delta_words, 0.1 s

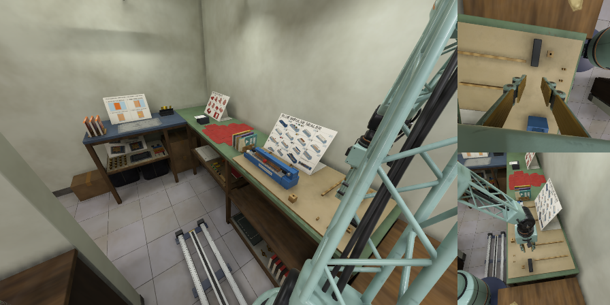R 514 510 487, -2 100 2, -85 0 -53, 44. Base. Camera 648, 0 53 85, 100 0 0

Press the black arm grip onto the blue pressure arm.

R right 28 down 28 near 41 tipnear 1 tipright 1 B500500500
